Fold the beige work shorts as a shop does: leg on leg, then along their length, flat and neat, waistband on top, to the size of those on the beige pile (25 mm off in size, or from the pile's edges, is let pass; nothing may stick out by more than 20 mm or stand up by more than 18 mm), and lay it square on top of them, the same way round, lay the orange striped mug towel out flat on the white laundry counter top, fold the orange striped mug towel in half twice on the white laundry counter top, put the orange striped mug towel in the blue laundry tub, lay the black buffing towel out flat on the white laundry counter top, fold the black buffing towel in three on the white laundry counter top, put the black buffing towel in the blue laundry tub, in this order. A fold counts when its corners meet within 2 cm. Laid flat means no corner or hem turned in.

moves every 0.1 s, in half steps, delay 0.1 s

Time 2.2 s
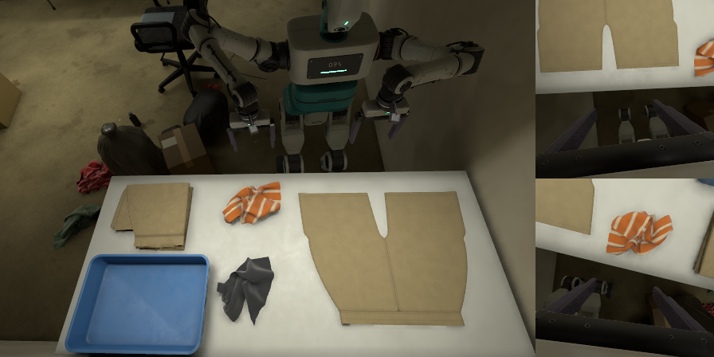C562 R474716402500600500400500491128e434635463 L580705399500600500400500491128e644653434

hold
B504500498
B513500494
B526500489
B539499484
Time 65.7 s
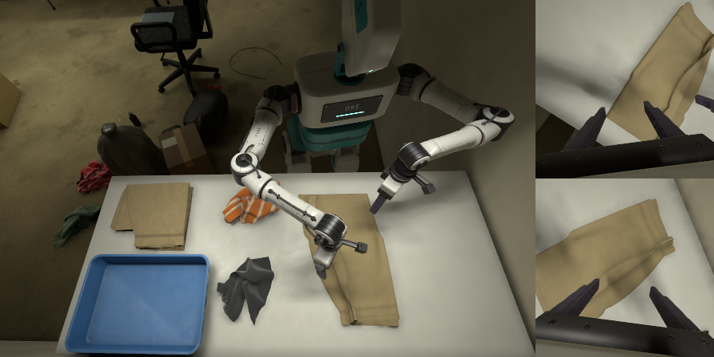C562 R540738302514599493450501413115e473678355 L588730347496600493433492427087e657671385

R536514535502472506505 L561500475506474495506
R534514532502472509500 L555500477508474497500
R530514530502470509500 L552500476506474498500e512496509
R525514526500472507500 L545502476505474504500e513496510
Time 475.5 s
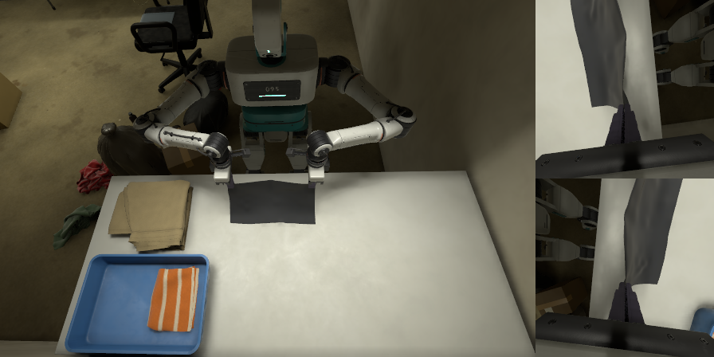C562 R450736371499600500499500400002e385685403 L528736369500600500502500600002e596682398

R499450516e496450505 L500450520e504452509
R502450519e496452508 L501452522e503450510
R502452523e496462508 L501452524e506450515
R501454524e496464511 L500454527e505450516
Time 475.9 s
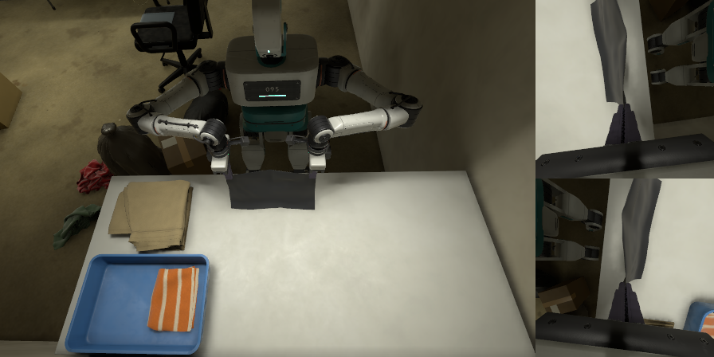C562 R450724376500600500499500400002e384675405 L528724375501600500502500600002e597671400

R500464523e496468511 L498464524e504456515
R499476518e497476510 L500474517e502464513
R499488508e498486507 L502488509503498500500e502480509
L500496503
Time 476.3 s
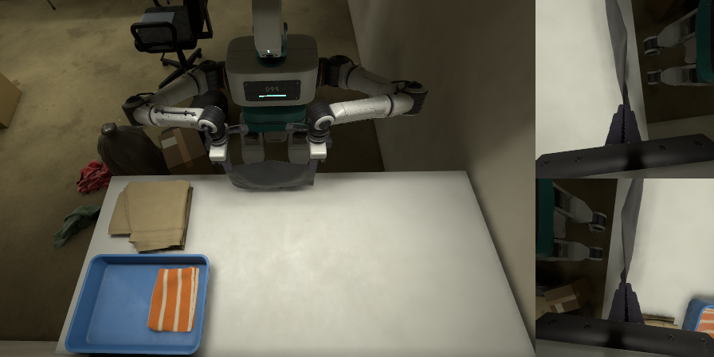C562 R450716380499600500499500400002e383668407 L528716379501600500502500600002e597661403

hold
hold
hold
hold
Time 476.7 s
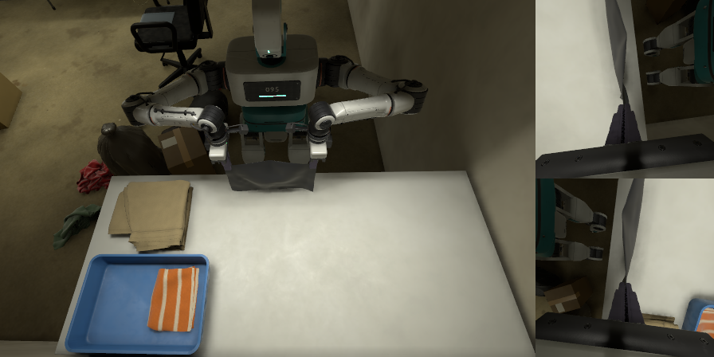C562 R450716380499600501499501400002e383667407 L528716379500600501501499600002e597660404

hold
hold
hold
hold
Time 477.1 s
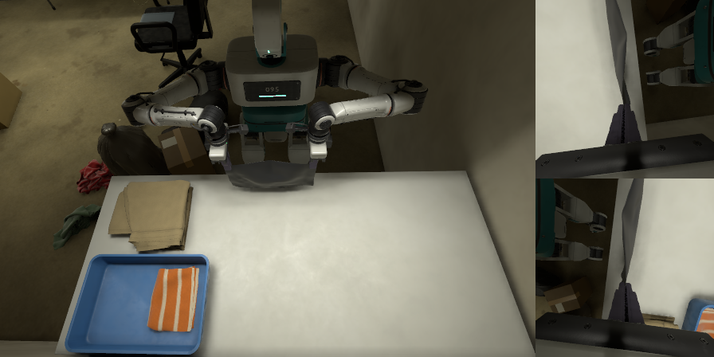C562 R450716380499600501499501400002e383667407 L528716379500600501501499600002e597661404

hold
hold
hold
hold
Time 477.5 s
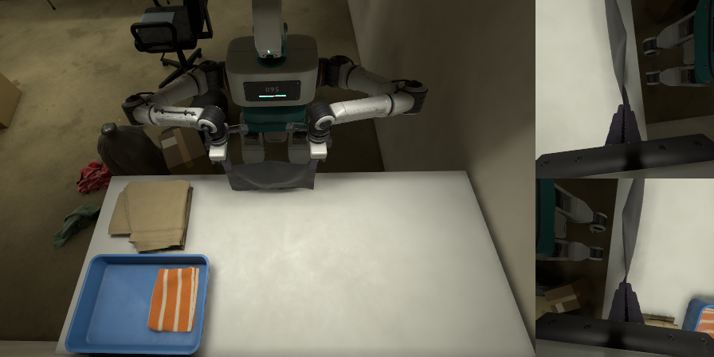C562 R450716380499600501499501400002e383667407 L528716379500600501501499600002e597661404

hold
hold
hold
hold
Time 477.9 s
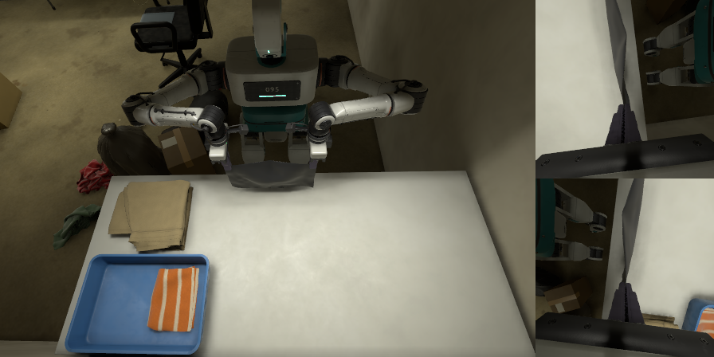C562 R450716380499600501499501400002e383667407 L528716379500600501501499600002e597661404

hold
hold
hold
hold
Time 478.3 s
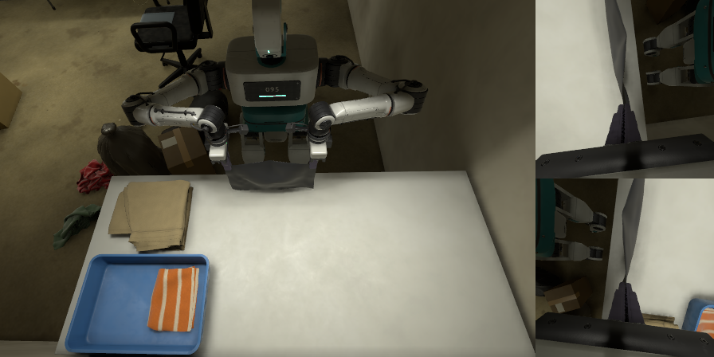C562 R450716380499600501499501400002e383667407 L528716379500600501501499600002e597661404

hold
hold
hold
hold
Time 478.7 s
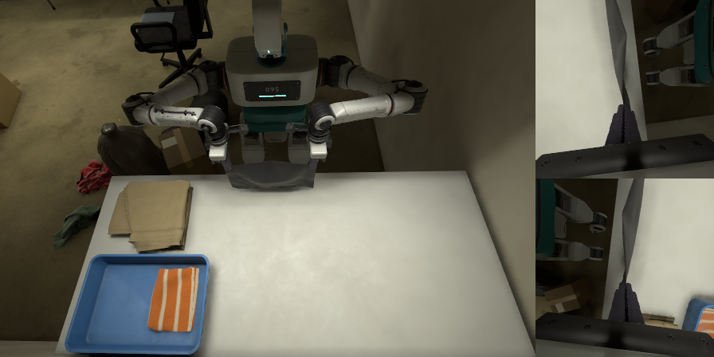C562 R450716380499600501499501400002e383667407 L528716379500600501501499600002e597661404

hold
hold
hold
hold
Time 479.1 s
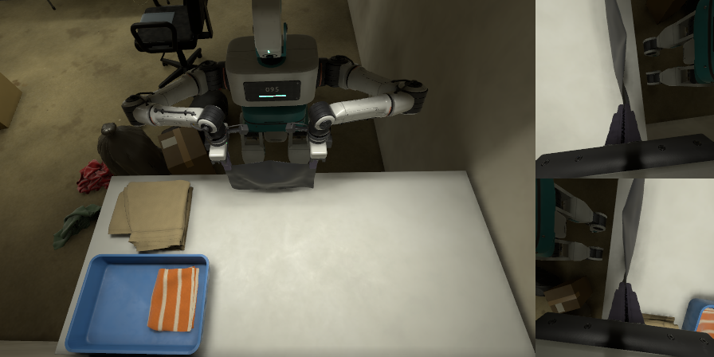C562 R450716380499600501499501400002e383667407 L528716379500600501501499600002e597661404

hold
hold
L500502500
R500508497 L499508496
R501516492 L501516492
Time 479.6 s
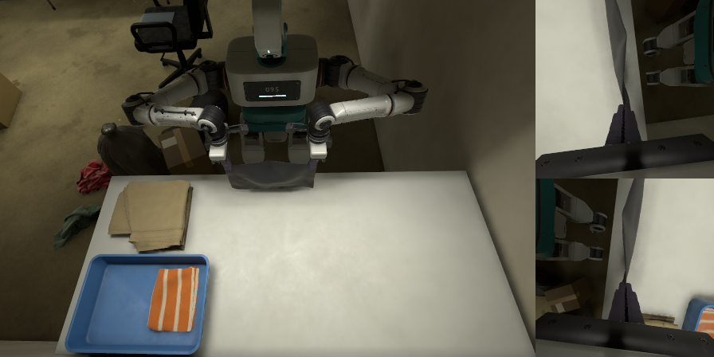C562 R450716380499600501499501400002e383667407 L528717379500600501501499600002e597661404

R501522484 L501522484
R500522477 L500522477
R500520470 L498520471
R499516466 L499516466
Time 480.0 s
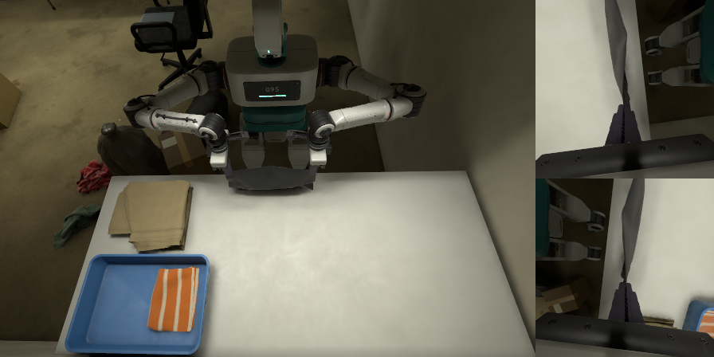C562 R450721376500600501499501400002e384670406 L528721375500600501501499600002e597663403

R499516466 L501514464
R501516464 L501516464
R501516464 L499518466497500500500
R500518467 L500518467
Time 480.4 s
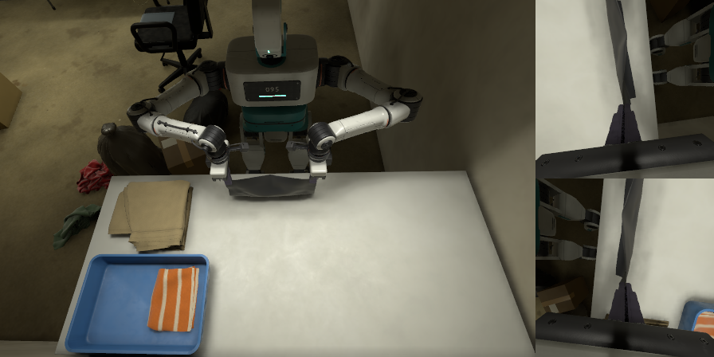C562 R450725368499600501499501400002e386672404 L528725367500600501501499600002e594665400

R500522470 L502520469
R498524471 L500524470
R498524471 L498524471
R501524472 L498524471
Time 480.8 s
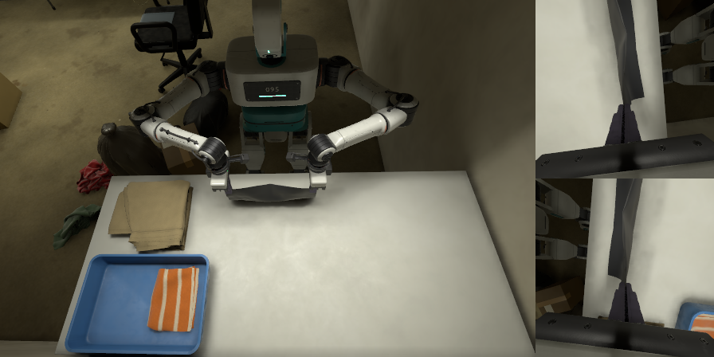C562 R450730361499600501499501400002e388674402 L528730360501600500501500600002e592667398

R501524472 L501524472
R500526473 L501526472
R500526473 L500526473
R500526473e510506493 L500526473
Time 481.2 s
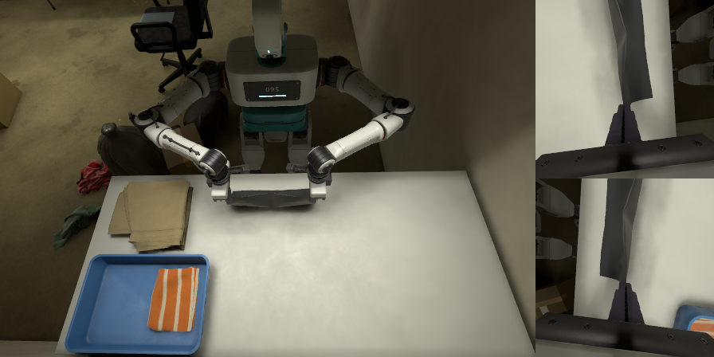C562 R450735355499600501499501400002e391677400 L527735354501600500501500600002e590670396

R500526473e511502494 L500526473
R500526473e511508494 L500526473e490512493
R501526474 L501526474
R501526474 L500524473
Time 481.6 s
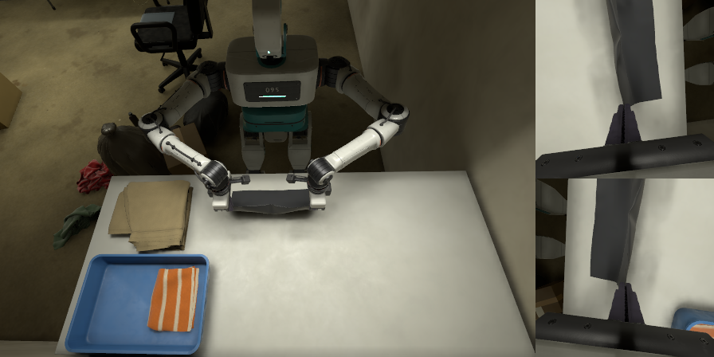C562 R450741349500600501499501400002e393679398 L527741348500600500501500600002e587673394

R501528474 L501528474
R500526473 L500526473
R500526473 L501528474
R501528474 L499528476
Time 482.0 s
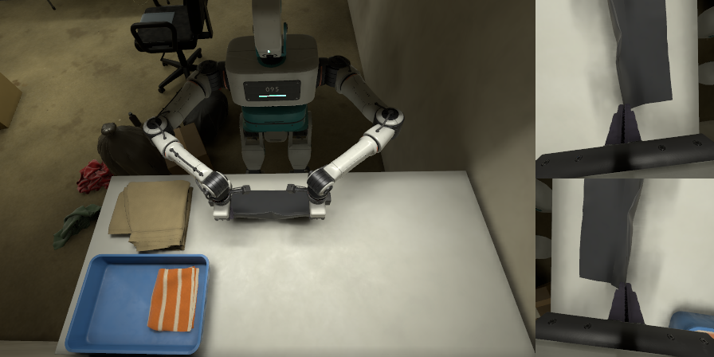C562 R450747343499600501499501400002e397681396 L527747342501600500501500600002e584676392

R500522480 L500522480
R500514487 L502516486
R501508494 L500506493
hold
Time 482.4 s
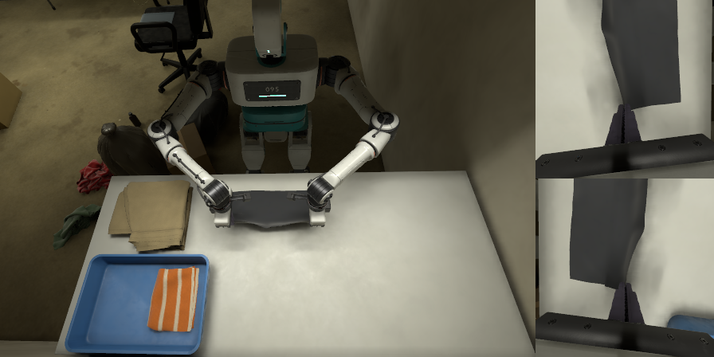C562 R450751339500600501499501400002e400684394 L527751338501600500501500600002e581679391

hold
hold
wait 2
R498496504499500498500 L501498504
R499492508497500500500 L500494510498500501500
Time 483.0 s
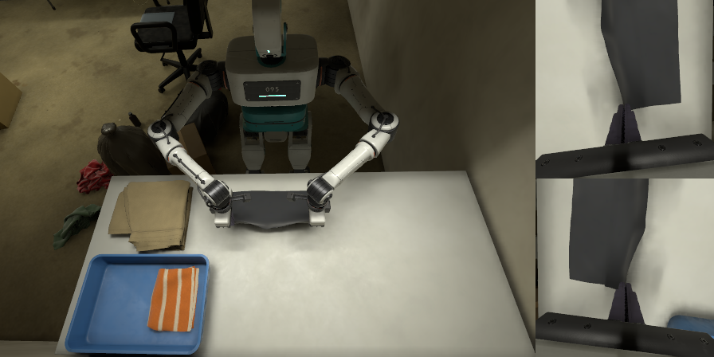C562 R450752339500600501499501400002e400684394 L527751338501600500501500600002e581679391

R501490514494500499500 L499490516496500501500
R502488519494500499500 L500488520496500501500
R500488520494500499500 L500490520496500501500
R500488520494500499500 L500490520496500501500
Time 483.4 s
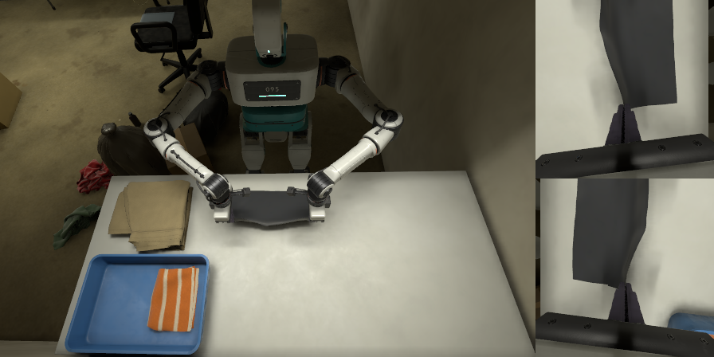C562 R450750342500600497499497400002e396683396 L527749341500600497501503600002e584677392

R500490520494500499500 L500492520493500500500
R498492521493500500500 L501492522492500499500
R500492520490500500500 L501492522490500500500
R500492520490500500500e475492516 L500494520491500502500
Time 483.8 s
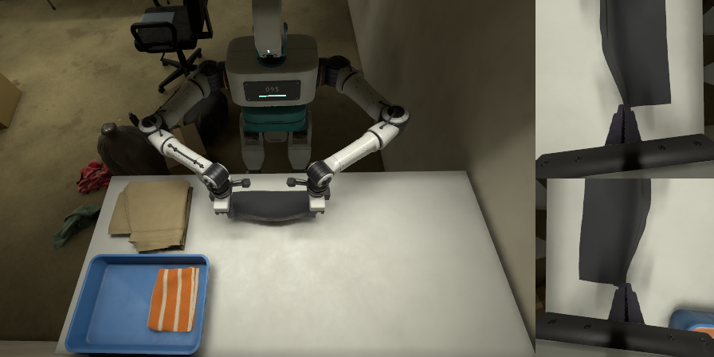C562 R450747347500600492499492400002e391682399 L527747346500600491501509600002e589676395

R501494522490500500500e479490516 L498496521490500500500
R500498523490500500500 L500498523490500500500e517492512
R500500523490500500500 L501498522490500500500e517488512
R501500522490500500500 L501498522490500500500e520492513
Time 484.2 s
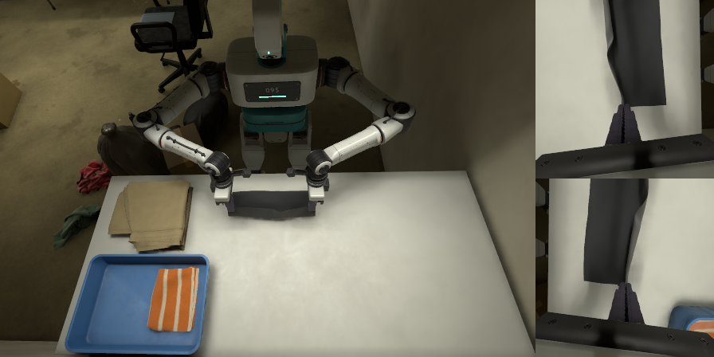C562 R450746352500599483499483401002e386681403 L527747351500599483501517599002e594675398

R500506523490500500500 L500506523490500500500e514504509
R500506520490500500500 L500504520490500500500
R498506521490500500500 L500504520490500500500
R498506521488500501500 L500506520488500501500
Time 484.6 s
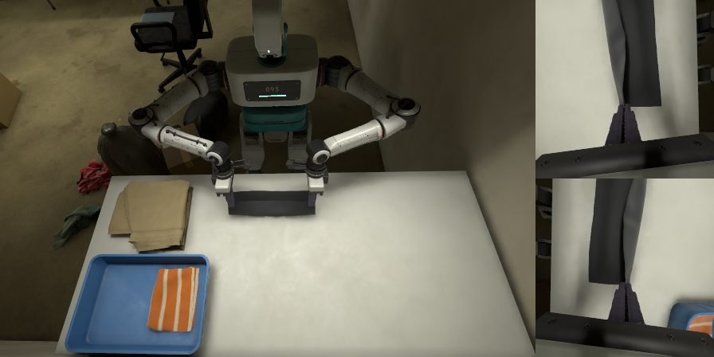C562 R450747356500597475499475403002e382680406 L527747355499597475501525597002e597674400

R500508520487500500500 L500508520487500500500
R502510519489500498500 L498510521489500498500
R500510517490500500500 L492514523490504500500e508568501
R500512517490500500500 L499512518490502500500e513622508
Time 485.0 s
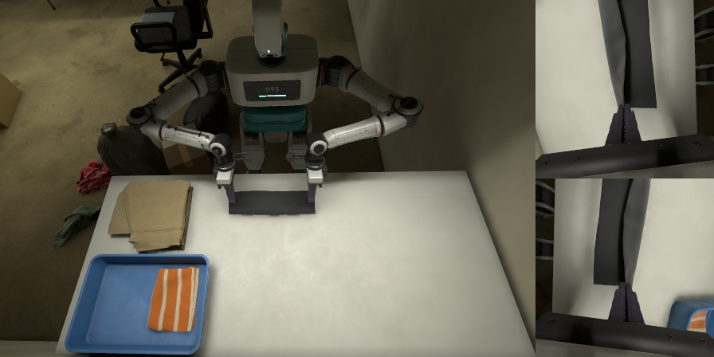C562 R450749361500594466499466406002e379682408 L527748360500594466501534594002e600675402

R501512514490500500500 L507510510490496500500e511598512
R500508510493500500500 L505508506493496500500e507546510
R499502506
hold
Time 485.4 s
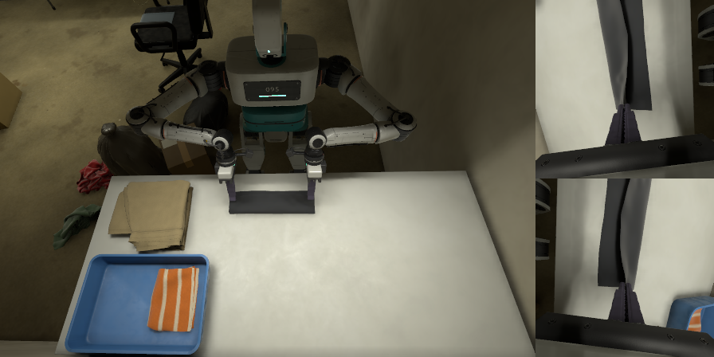C562 R450751364500591460499460409002e378683410 L527751363499592460500540592002e602693403

hold
hold
L500500500497500500500
hold
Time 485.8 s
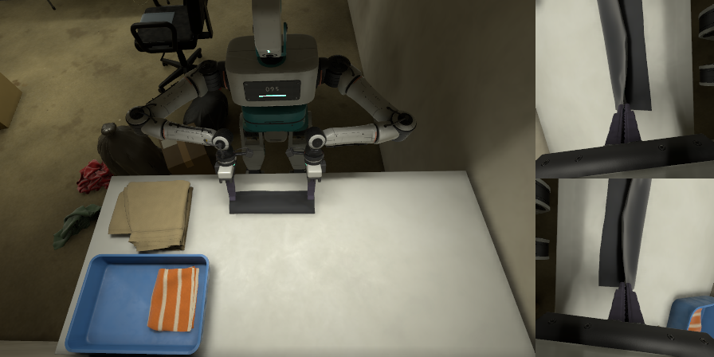C562 R450751364500592460499460408002e377683410 L527751363499592460500540592002e602694403

R501502502 L501502502
R501504504497500500500 L501504504e502514503
R500508507496500501500 L500506507497500500500e501524504
R500510510496500501500 L501510512496500501500e499534508
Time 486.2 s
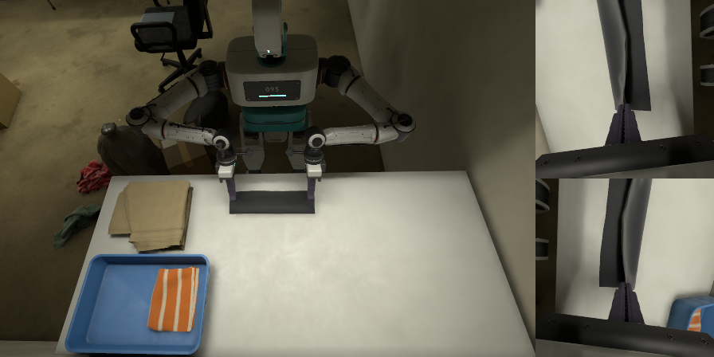C562 R450751365500591459499459409002e377684410 L527751364499591459501541591002e602695404

R500512513496500501500 L500512513494500499500e500542510
R500514513494500499500 L500514513494500499500e497540510
R500514513 L498514511494500499500e500534510
R500514513497500500500 L501514512e501532512
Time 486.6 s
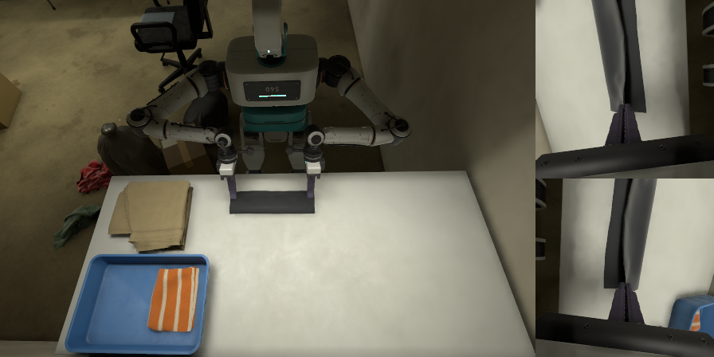C562 R450754367500589455499455411002e377686411 L527754367499590456501544590002e602703406

R501514512 L500514513497500500500e500528510
R501514512497500500500 L500514513497500500500e500524510
R500514510 L500514510e499520508
R498512507498500501500 L499510506498500501500e502516509
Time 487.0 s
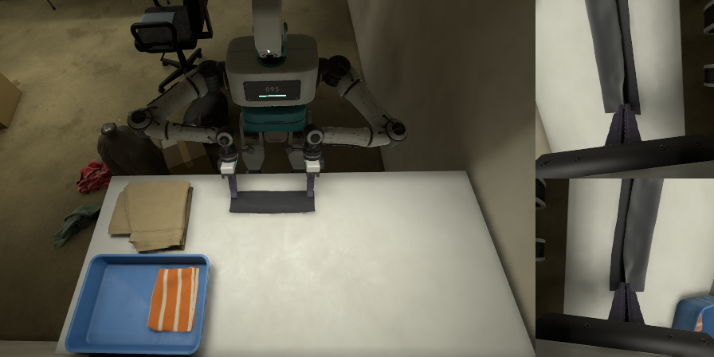C562 R450757370500589454498454411002e376688411 L528757369500589454501546589002e602709408

R498508504 L500508503
R501502502
hold
hold
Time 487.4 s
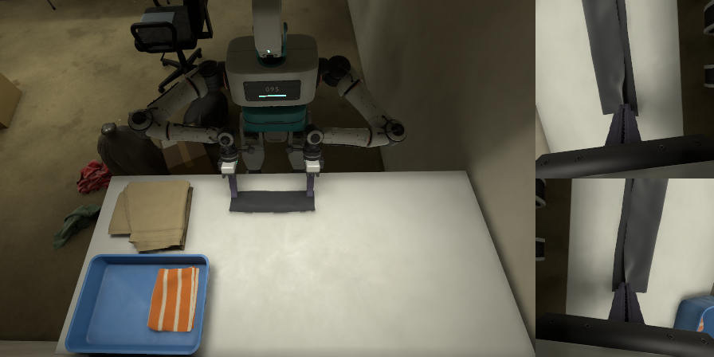C562 R450759371500588453499453412002e377689411 L528759370499588453500547588002e602712409

R500498497499500498510 L499498498500500500510
R499496496 L499496496
R499496496 L501496494
R500498493500500500516 L501498494500500500516
R500498493 L501498494
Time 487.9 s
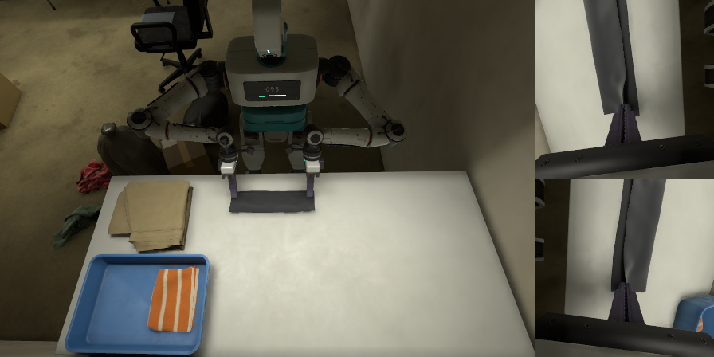C562 R450758370500588453498453412011e376688411 L527758369499589454500546589002e602711409

R501496494500500500506 L499496496500500500506
R501496494 L499496496
R499498496 L501498494
hold
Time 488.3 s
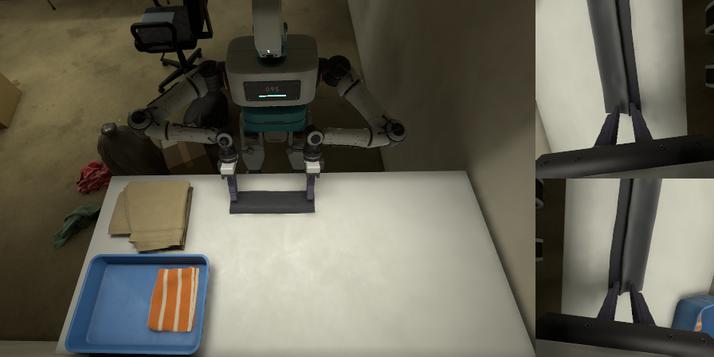C562 R450757369500588453498453412024e376688411 L527757368499589454500546589025e601711409

L500498500
R500496503 L500496503
R500490507 L500492507
R500486510501500502500 L500486510
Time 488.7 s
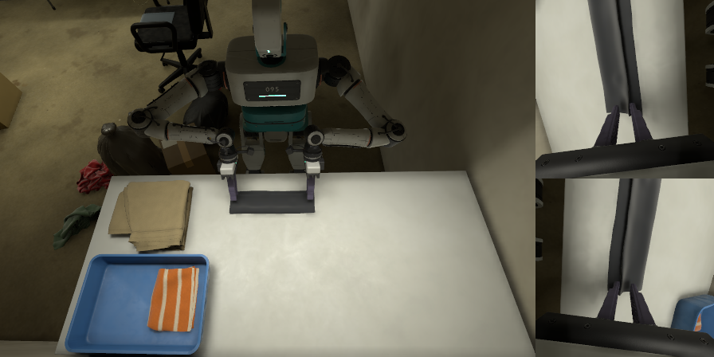C562 R450757369500588453498453412024e376688411 L528757368499589454500546589025e601711408

R500482513 L501480512502500499500
R500478510503498500500 L500478510
R500478507 L499480508503500500500
R501480504506500501500 L501480504506500501500
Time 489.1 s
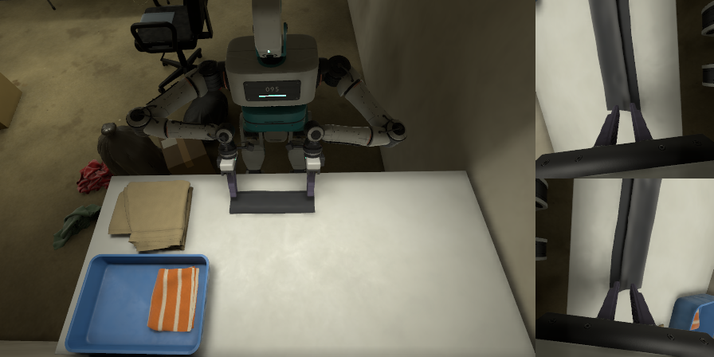C562 R450754371500589454499454411024e376686412 L528754370499589454501546589025e601709407

R501478502507502500500 L500478500507500500500
R500478500509500498500 L500478500509500498500
R498480501510500500500 L500478503510500500500
R500482500507500500500 L500482503508500501500
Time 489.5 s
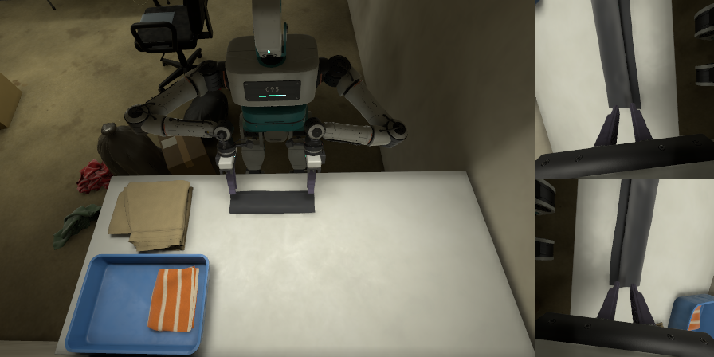C562 R450748372500591459499459409024e376683412 L528748371500591459501541591025e600707406

R501486502506500501500 L500488500
L500494500502500499500
hold
hold
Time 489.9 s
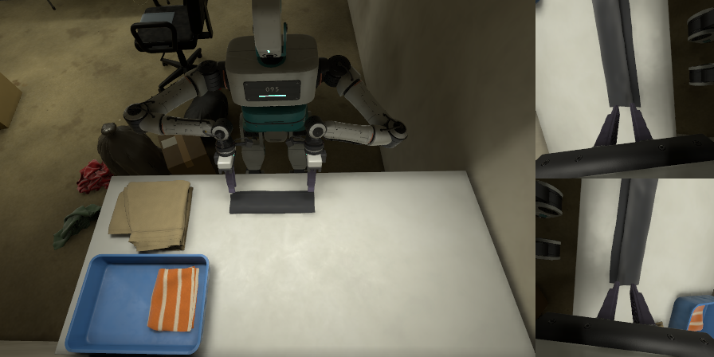C562 R450745372500593463499463407024e376681411 L528745371499593462501538593025e599705404

hold
R500500497 L499500498
L499500496 B499500500
R499500496 L501500494 B498500500
R500500493 L501500494 B497500500
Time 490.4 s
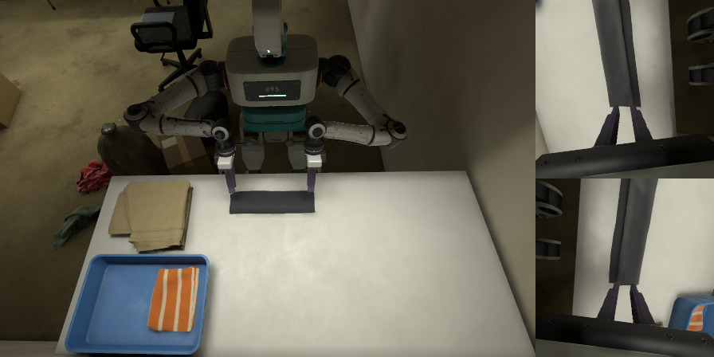C562 R450745372500593463499463407024e377681411 L528745371500593463501537593025e599705404

R500500493 L500500493 B496500500
R500500490 L500500490 B495500500
R500500487 L500498487 B494500500
R500500487 L499498486 B493500500
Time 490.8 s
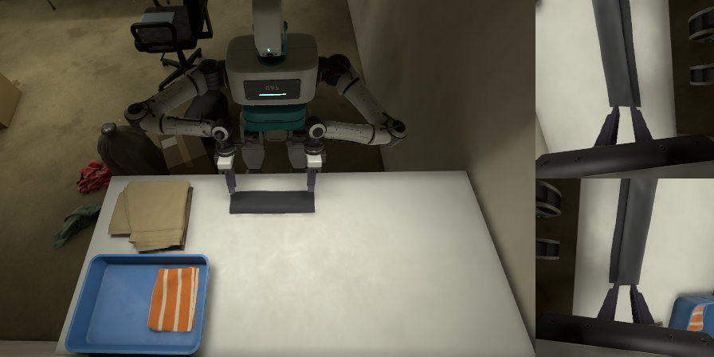C562 R450745372500593463499463407024e377681413 L528745371500593463501537593025e599705406

R500500487 L499500486 B492500500
R501500484 L501500484 B492500500
R501500482 L500500483 B491500500
R500500480 L500500480 B490500500
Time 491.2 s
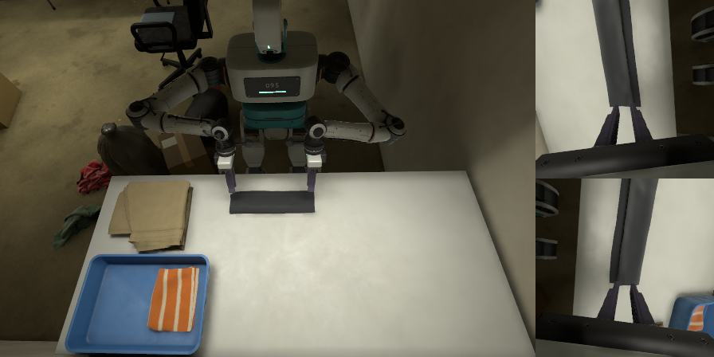C562 R450745372500593463499463407024e377681415 L528745371500593463501537593025e598705409

R500500480 L500500480 B490500500
R499498478 L499500478 B489500500
R499500476 L499500476 B488500500
R499500476 L501500474 B487500500
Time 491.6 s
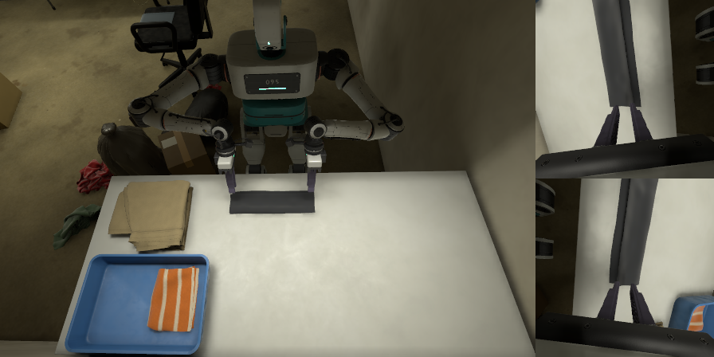C562 R450745372500593463499463407024e378682419 L528745371500593463501537593025e598705413

R501500474 L501500474 B487500500
R500500473 L500500473 B487500500
R501500472 L500500473 B486500500
R500500470 L498500471 B485500500
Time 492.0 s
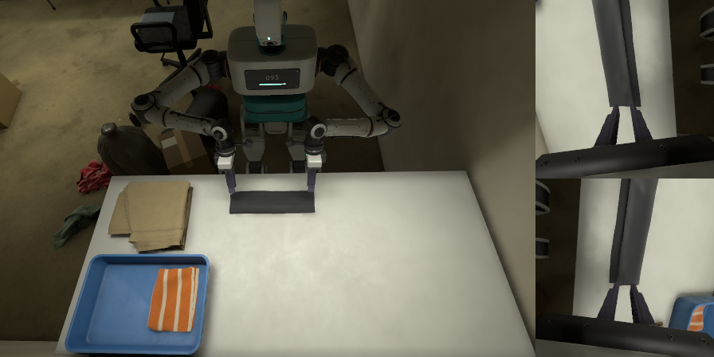C562 R450745372500593463499463407024e380682423 L528745371500593463501537593025e596704417

R500498470 L500498470 B485500500
R500500470 L500500470 B485500500
R499500468 L500500467e495490494 B484500500
R499500468 L500500467 B484500500
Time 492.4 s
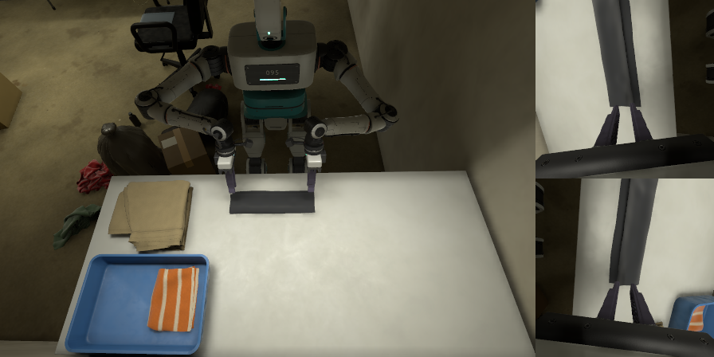C562 R450745372500593463499463407024e382682428 L528745371500593463501537593025e595704423

R500498467e513492490 L499498468 B484500500
R500500467 L500500467 B483500500
R500500467 L500500467 B483500500
R500498467 L499500468 B483500500
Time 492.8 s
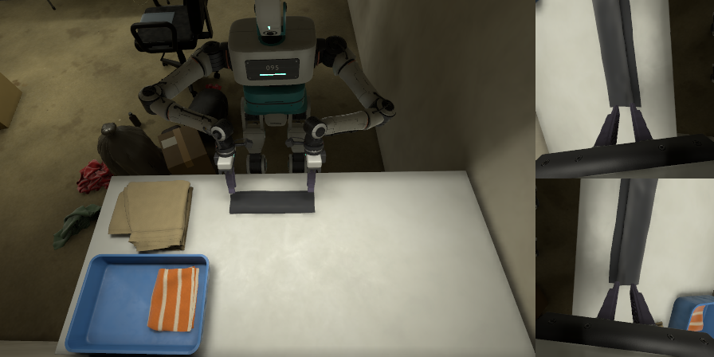C562 R450745372500593463499463407024e385681433 L528745371500593463501537593025e593702428

R499500466 L499500466 B483500500
R499500466 L501500464 B483500500
R500500467 L500500467 B483500500
R499500466 L500500467 B483500500
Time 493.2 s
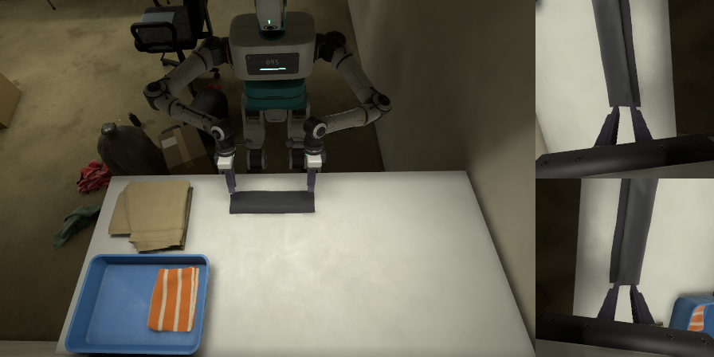C562 R450745372500593463499463407024e388682439 L528745371500593463501537593025e590702434

R499500466 L500500467 B483500500
R500500467 L500500467 B484500500
R502500469 L500500467 B484500499
R500500467 L499500468 B484500500
